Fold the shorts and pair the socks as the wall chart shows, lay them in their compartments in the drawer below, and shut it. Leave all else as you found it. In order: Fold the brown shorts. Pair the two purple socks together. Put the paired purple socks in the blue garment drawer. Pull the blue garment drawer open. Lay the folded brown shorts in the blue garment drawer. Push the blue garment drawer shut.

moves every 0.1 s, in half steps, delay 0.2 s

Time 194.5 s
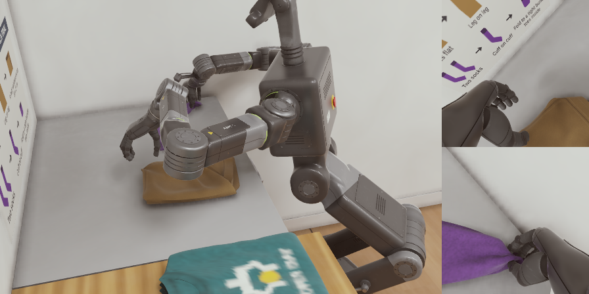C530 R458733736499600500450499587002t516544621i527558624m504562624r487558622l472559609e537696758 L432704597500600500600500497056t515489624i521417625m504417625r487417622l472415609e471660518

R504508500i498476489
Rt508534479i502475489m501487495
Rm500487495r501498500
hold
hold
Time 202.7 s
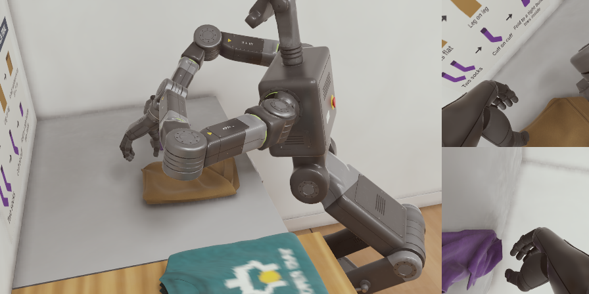C530 R439715683537552577413491548026t515527624i521567625m504567625r487568622l472570609e481654692 L432704597500600500600500497056t515489624i521417625m504417625r487417622l472415609e471659518

R509476488477496509500e506500536
R506484494487498506500
Rl500501500
hold
hold
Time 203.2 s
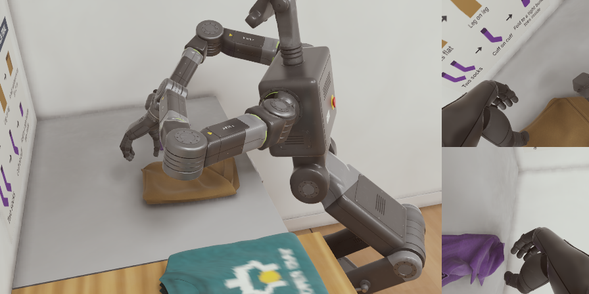C530 R440712679530566568411493545034t515522624i521572625m504572625r487572622l472574609e482653700 L432704597500600500600500497056t515489624i521417625m504417625r487417622l472415609e471660518

R505496509493502504500e503492510
R508494516486506508500i500499500m500499500r500499500l500499500e509484523
R509494523485508509500t500501500e513478529
R510496524482510509500e517468527
R511496526480512510500e519468531
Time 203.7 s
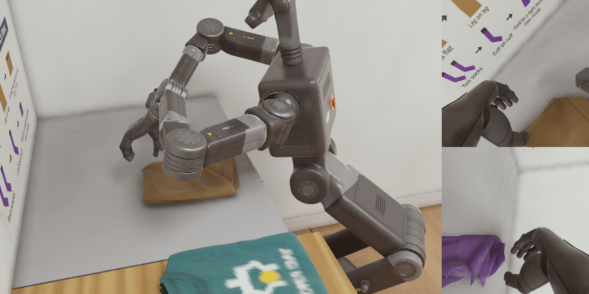C530 R440712681529571563413493548034t515522624i521571625m504571625r487572622l472574609e484650704 L432704597500600500600500497056t515489624i521417625m504417625r487417622l472415609e471659518

R514494527477512512500r500499500l500499500e522468536
R515496528475512513500t500501500i500499500m500499500
R517496532475514513500m500499500r500499500
R519498535474516516500t500505499i500498499e531488556
R520500537475516517500t500501500i500499500e537478553
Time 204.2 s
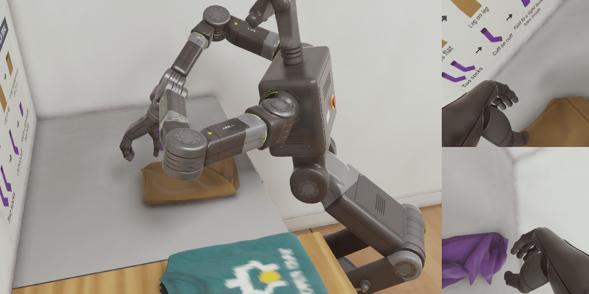C530 R443712687527585545419495558032t515523624i521570625m504570625r487571622l472573609e490644716 L432704597500600500600500497056t515489624i521417625m504417625r487417622l472415609e471659518

R523504538474516518500e541486560
R526512538474516518500i500502501r500499500l500499500
R528524539475516520500i500499500m500499500
R525528534476514519500i500499500
R518528526480514517500i500499500
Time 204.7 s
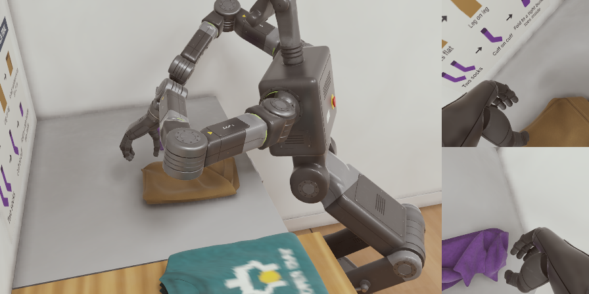C530 R448714695517597520429498571030t515525624i521570626m504570625r487570622l472572609e501643733 L432704597500600500600500497056t515489624i521417625m504417625r487417622l472415609e471659518

R514530520483512515500
R513532513488508512500
R509534511492506507500
R507534508494504506500e501516506
R506534506496504505500e498518504
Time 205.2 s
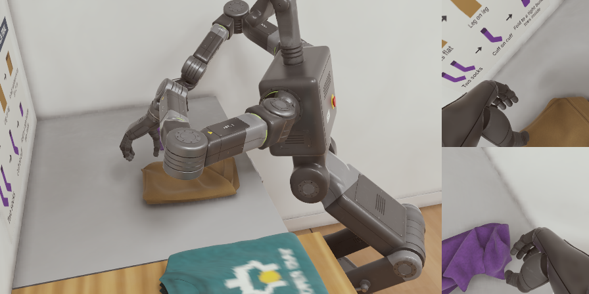C530 R452723700504600503437500578029t515525624i521569626m504569625r487569622l472572609e507650742 L432704597500600500600500497056t515489624i521417625m504417625r487417622l472415609e472659518

R505532504496504505500e498520504
R502528503498504504500
R501514502498502504500
hold
R503498501
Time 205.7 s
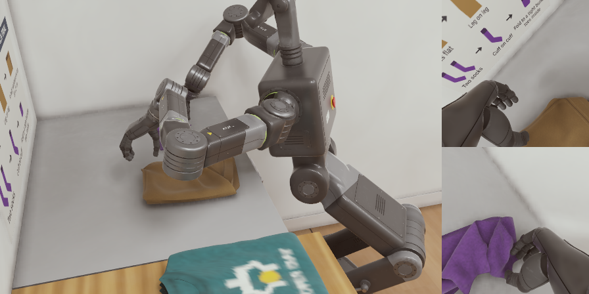C530 R452732701500600500440500580029t515525624i521569626m504569625r487569622l472572609e507654743 L432704597500600500600500497056t515489624i521417625m504417625r487417622l472415609e471660518

hold
hold
R503500501
R503502501
R503504501
R501504502
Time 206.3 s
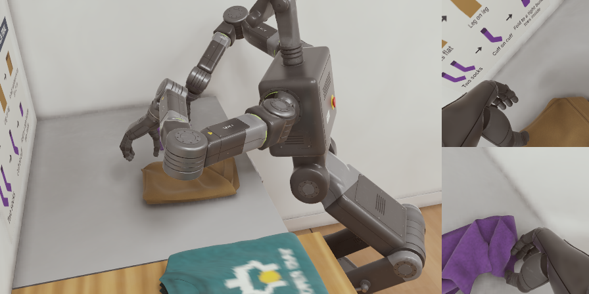C530 R452732701500600499440500580029t515525624i521569626m504569625r487569622l472572609e507654743 L432704597500600500600500497056t515489624i521417625m504417625r487417622l472415609e471660518

hold
Rt500502500i500498500m500498500r500498500l500497500
R502502499t501509498i500495499m500498499r500494500l500493500
R502504499t502519495i500490498m500495499r500494500
Rt502524492i500488496m500494498r500495500l501495500
Rt501515495i500492498r500497500
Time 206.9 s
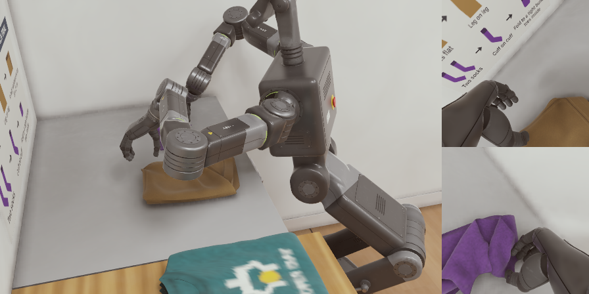C530 R452733701500600499440500580021t515530623i521565625m504567625r487566622l472567609e507655743 L432704597500600500600500497056t515489624i521417625m504417625r487417622l472415609e471660518

R503500501t500502500i500498500m500497500r500497500l500497500
R503500501t499493503i500501501r500497500l500497500
R503502501t499492504i500502501m500500501r500497500l500497500
Rt499493503i500502501r500497500l500497500
R503502501t500494503
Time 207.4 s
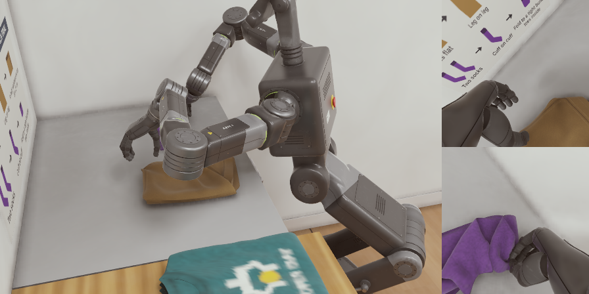C530 R452734701500600499440500580002t516543620i521557623m504561624r487560622l472562609e506655743 L432704597500600500600500497056t515489624i521417625m504417625r487417622l472415609e471660518

R503504501t500495502i500503502r500498500
Rt500495502m500500501l500499500
R503504501
Rt500494502i500503501r500501500l500501500
R503504501t500493501i500505501m500502500r500505500l500505500
Rt500492501i500506501r500507500l500507500
Rm500503500r500506500
R504502500t499493502i501506501
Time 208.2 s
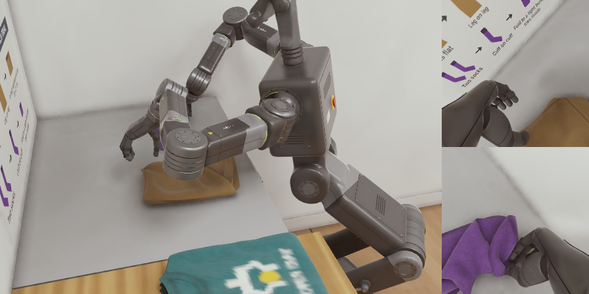C530 R452733701500600499440500580010t515536623i521559625m504562625r487560622l472562609e506655743 L432704597500600500600500497056t515489624i521417625m504417625r487417622l472415609e471660518

Rt500497502i501502501m500498501r500499500l500499500
Rt500505499i500498500m500498500r500494500l500494500
Rt501515495i499493498m500496498
Rt502519493i499490497m500495498r500495500l501495500
Rt502515494r500497500
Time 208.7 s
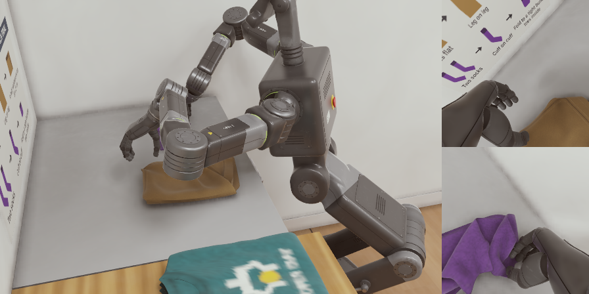C530 R452733701500600499440500580012t515535624i521560625m504562625r487561622l472562609e506655743 L432704597500600500600500497056t515489624i521417625m504417625r487417622l472415609e471660518

R503500501t502518492i500489496m500494498
R503502501t502515493l500499500
Rt502511495i500491496m500497499r500499500l500498500
R503504501t502506498i499492497m500499500r500498500
Rt502501500i499494498m500500501l500498500
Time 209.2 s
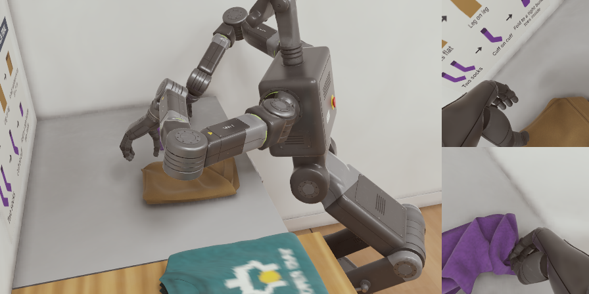C530 R452734701500600499440500580000t515550618i521556624m504555622r487556622l473558609e506655743 L432704597500600500600500497056t515489624i521417625m504417625r487417622l472415609e471660518

Rt502502500r500498500
Rt502508497i500491497m500498500l500499500
R503502501t503514494i499488496m501497499l500499500
Rt505526484i499481492m501493497r500499500
Rt506528481i498479490m501492496l500499500
R504504500t507528481i500478489m500491496r500498500l500498500
Rt507527482
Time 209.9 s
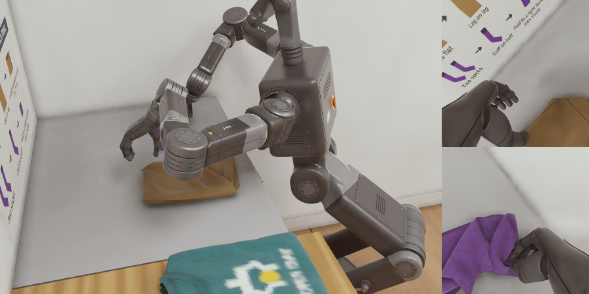C530 R452734701499600499440500580000t514551619i519555624m504554623r487554622l473555609e506655743 L432704597500600500600500497056t515489624i521417625m504417625r487417622l472415609e471660518

Ri498478489
Rt507527482m501491496r500499500l500499500
R503498501500500500500t501492506i501499501m501499502r500495500l500495500
Ri500499501m501498502
Rt501493505i500497501m500497501
Rt501499502i500494500m500495500
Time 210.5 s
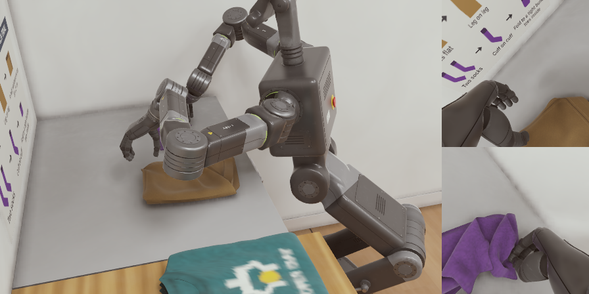C530 R452733701499600500440500580000t514550621i521555625m504554625r487549622l472551610e506655743 L432704597500600500600500497056t515489624i521417625m504417625r487417622l472415609e471660518

Ri500493499m500494499
Rt501503500i499493498m500498499
Rt503522491i498483493m501491496
Rt506538479i497475488m501487493
Rt508544471i495470485m502484492
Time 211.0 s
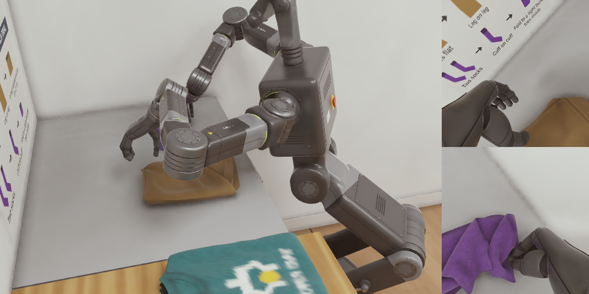C530 R452733701499600500440500580000t514546625i522553627m504551626r487547622l472549609e506655743 L432704597500600500600500497056t515489624i521417625m504417625r487417622l472415609e471660518

Ri494472485m500485491
hold
Ri495473485m502485492
Rt508540473
hold
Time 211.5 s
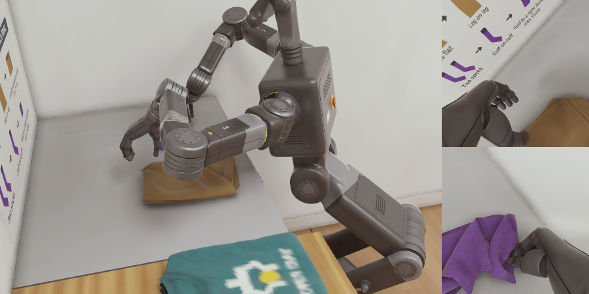C530 R452733701499600500440500580000t514552623i522550625m504550626r487547622l472549609e506655743 L432704597500600500600500497056t515489624i521417625m504417625r487417622l472415609e471660518

hold
hold
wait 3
R503488501500502500500t508536476i496475486m503488493l500501500
R503476501t505522488i497483492m502492496r500501500
R503470501501504502500t503497499i499498498m501502498r500507500l500505500
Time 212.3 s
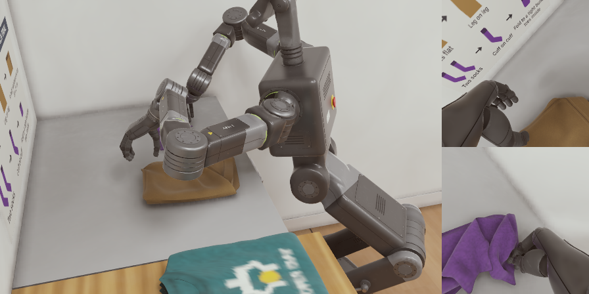C530 R453733701500600500440500580000t513554622i522550625m503548625r487547622l472549609e506655743 L432704597500600500600500497056t515489624i521417625m504417625r487417622l472415609e471660518

R503474501503504501500t502490503i499499500m501502500r500503500l500503500
R503482498503506501500t502485503i500504500m501506500r500507500l500507500
R502488496503508501500t501488503i499501499m501503500r500502500l500503500
R504492495503508501500t501483502i500506500m500509501r500507500l500505500
R505494492503508501500t500489502i501505501m500504501r500501500l500501500
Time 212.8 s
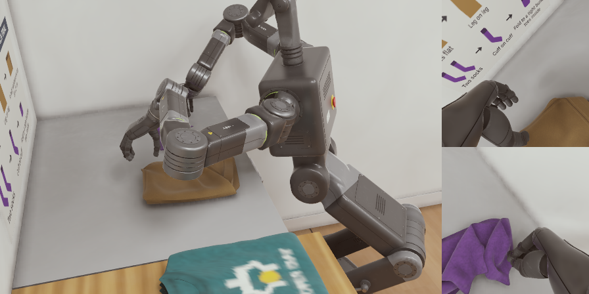C530 R453727700499600502444498583000t514550622i522552626m503550624r487554622l472555609e506652742 L432704597500600500600500497056t515489624i521417625m504417625r487417622l472415609e471660518

R505496490501510502500t500484502i501508501m499510502r500505500l500506500
R506496487501512502500t500493501i501504500m500503501r501500500l500501500
R504496488503512501500t500492500i500510500m500507500r500506500l500506500
R504498491503510501500t501498500i500507500m501501499r500501500l500501500
R505502492501506502500t501494501i499511500m501506500r500506500l500507500
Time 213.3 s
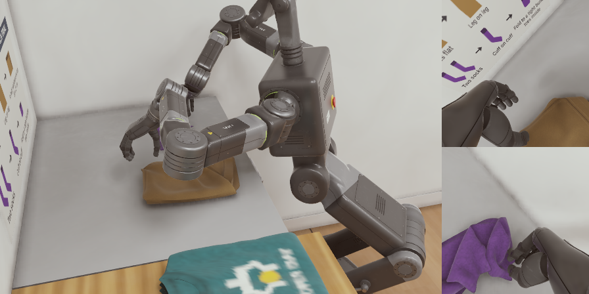C530 R454727698498600504452496588007t513535623i522556627m503558626r488558622l472560609e502652738 L432704597500600500600500497056t515489624i521417625m504417625r487417622l472415609e471660518

R504506495500504500500t501498501i499502499m500501500r500502500l500502500
R502512496500504500500t501494501i499505499m500506500r500507500l500507500e490500487
R502518496500504500500t501499501i499500499m500501500r500502500l500502500e489506490
R501524497500504500500t501494500i500506499m500507500r500507500l500507500e490516495
R503528501t500490500i500510500m500510500r500510500l500510500e491520496
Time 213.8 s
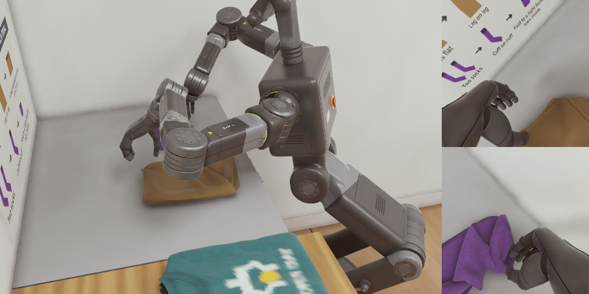C530 R454729696498600505456495590020t515529624i521564626m504564625r488565622l472567609e500653736 L432704597500600500600500497056t515489624i521417625m504417625r487417622l472415609e471659518

R501514502t500485500i500515500m500515500r500515500l500513500
Rl501510500
Rl501506500
hold
hold
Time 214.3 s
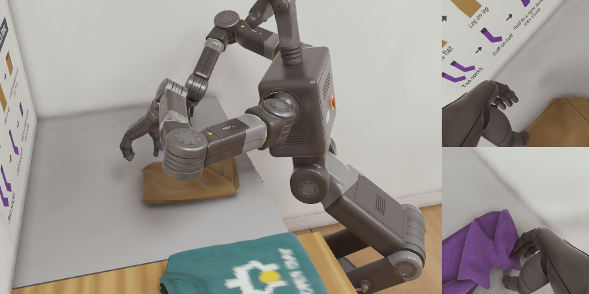C530 R454733696498600505458495590051t515514625i521580626m504580626r488580622l473582610e498656735 L432704597500600500600500497056t515489624i521417625m504417625r487417622l472415609e471660518

hold
R503500501
R503504501
R503506501
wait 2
Rt500502500i500497500m500497500r500497500l500499500
Rt501507499m500498499r500493500l500494500
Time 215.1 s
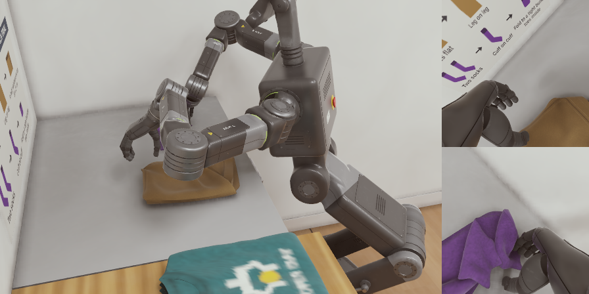C530 R454733696498600504458495590051t515514625i521580626m504580626r488581622l473583610e499656735 L432704597500600500600500497056t515489624i521417625m504417625r487417622l472415609e471660518

Rt501513498i500494499m500497499r500494500
Rt502526495i500489498m500494499r500496500l500495499
Rt503537489i500482496m500490498r500498500l500497499
Rt503528491i500485497m500490498r500496500l500496500
Rt499484504i500504502m500500501r500498500l500499500
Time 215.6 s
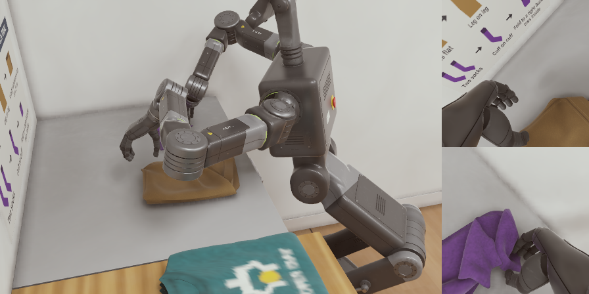C530 R454734696498600504458495590017t516538620i521568624m504572624r488574622l473575609e498656735 L432704597500600500600500497056t515489624i521417625m504417625r487417622l472415609e471660518

R503500501t498481508i500506503m500503502r500495500l500496500
R503502501t498488505i500503501m500501501r500494500l500494500
R501506502i500501500m500499500
R501506502t500501500m500499500
Rt500498501
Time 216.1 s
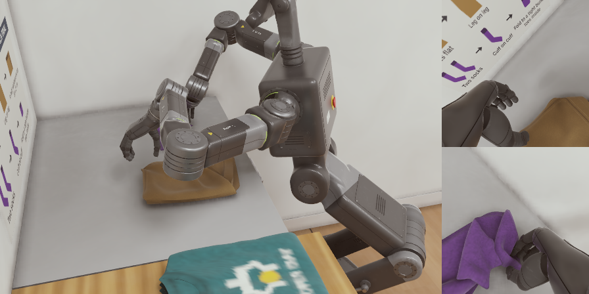C530 R454734696498600505458495590021t515532623i521567624m504570625r488567622l473569609e498656735 L432704597500600500600500497056t515489624i521417625m504417625r487417622l472415609e471660518

R502504503500502500500t500495502i500501501m500498501
Rt500499500m500499500
Rt501511497i500494499m500496499r500499500l500499500
Rt503522492i500488497m500494498r500498500l500498500
Rt503526490i500486496m500493498
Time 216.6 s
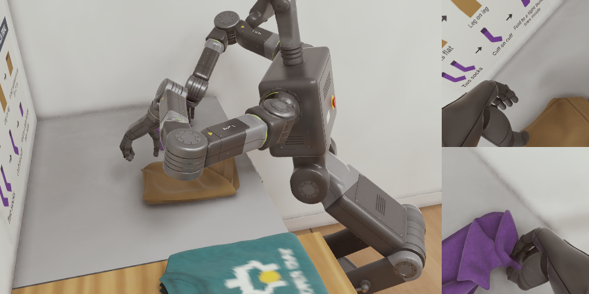C530 R454734696498600504458495591019t515533623i521566625m504568625r488566622l473568609e498656735 L432704597500600500600500497056t515489624i521417625m504417625r487417622l472415609e471660518

Rt504526486i499485494m501491497r500498500l500498500
Rt502519490i499487495r500497500l500497500
Rt502514493i499489496m500496499
R504504502t501510496i500490498m500498500r500497500l500497500
Rt501505499i500493499m500499501
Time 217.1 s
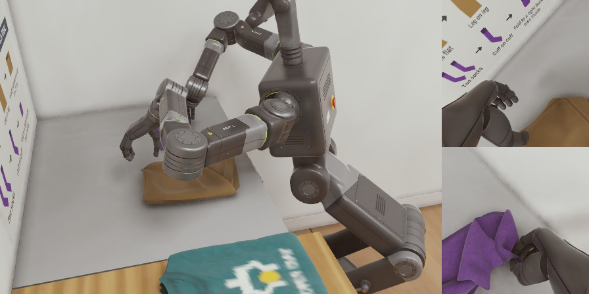C530 R454734696498600505458495591000t516547619i520561624m505561623r488562622l473564609e498656735 L432704597500600500600500497056t515489624i521417625m504417625r487417622l472415609e471660518

Rt500501501i500495500m500500501r500498500
R503506501t500499501i500496499r500498500l500498500
Rr500498500l500498500
Rt500502500i500496499m500499500l500498500
Rt501506498i500494499m500498500
R504504500t502518491i500487496m500495498
Rt505531481i499480491m500491496r500499500
Rt505532479i499478490m500490495l500499500
Rm501491496
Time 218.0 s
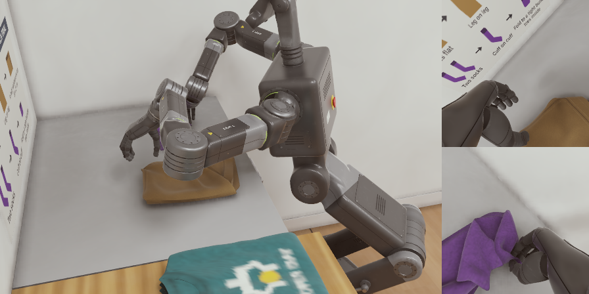C530 R454734696497600505458494591000t516546621i521560625m504559624r488558622l472560609e498656735 L432704597500600500600500497056t515489624i521417625m504417625r487417622l472415609e471660518

Rt506532479i501477490r500499500l500499500
Rm501491496l500499500
Ri498477490r500499500
Ri491483492m500489495r500498500l500499500
Rl500499500
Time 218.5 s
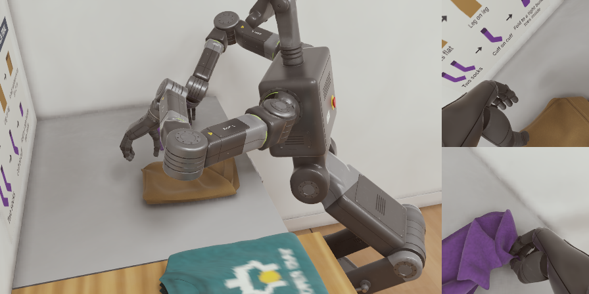C530 R454734696498600505458495591000t515549620i529554623m505560624r488557622l472558609e498656735 L432704597500600500600500497056t515489624i521417625m504417625r487417622l472415609e471660518

Ri497480491m501487495
hold
hold
Rt511529481
R502502503l500499500
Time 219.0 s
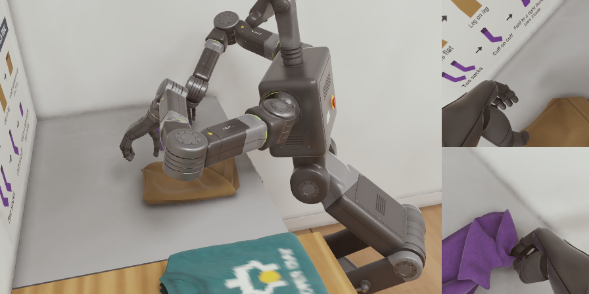C530 R454734696498600505458495591000t510550619i522556624m504563625r488555622l472557609e498656735 L432704597500600500600500497056t515489624i521417625m504417625r487417622l472415609e471660518

R501494502499496498500
R499484503499494498500i497480490
R499474503500492496500m501484493r500499500
R498468501500492496500
R496468500500490496500m500484493
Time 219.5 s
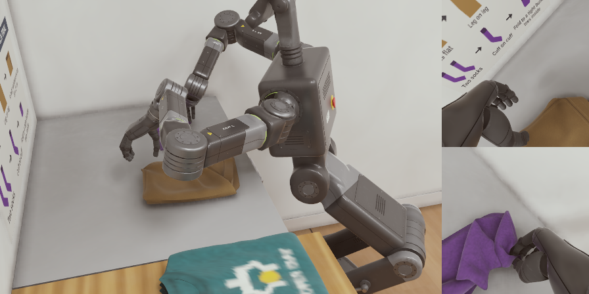C530 R453731696500600505455496589000t511552619i524555624m504563626r488555622l472556609e499655735 L432704597500600500600500497056t515489624i521417625m504417625r487417622l472415609e471660518

R495470499501488495500
R492472498501482495500
R489476497501474495500e511478503
R484476496501468497500
R481476493501464497500
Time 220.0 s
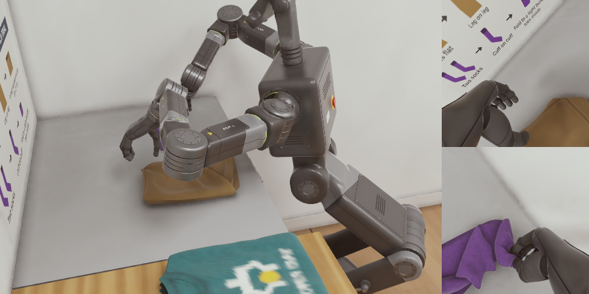C530 R451724695504600506442498581000t511552618i524555624m503563626r488554622l472556609e501650736 L432704597500600500600500497056t515489624i521417625m504417625r487417622l472415609e471659518

R480482491500462496500
R477484493500462496500
R477488493501462497500
R479494492499462498500
R480500494497462499500
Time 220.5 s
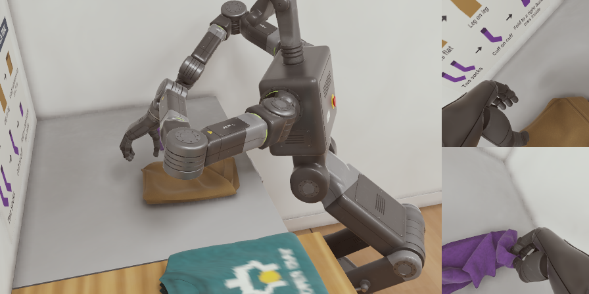C530 R445720693506600508418500557000t511552618i524555624m503562626r488554622l472556609e505648739 L432704597500600500600500497056t515489624i521417625m504417625r487417622l472415609e472659518

R479504496497462502500e516506518
R483504499495464503500
R486506499495468503500
R490508499495474503500
R496512500494482501500
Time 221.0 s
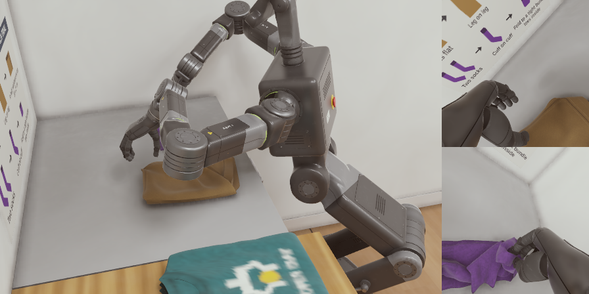C530 R439721692502600507404501526000t511552618i524555624m503562626r488554622l472556609e509650743 L432704597500600500600500497056t515489624i521417625m504417625r487417622l472415609e471659518

R497514499492488502500
R498518501492490502500
R500518500494492501500
R501518502494494501500
R501510502497496502500
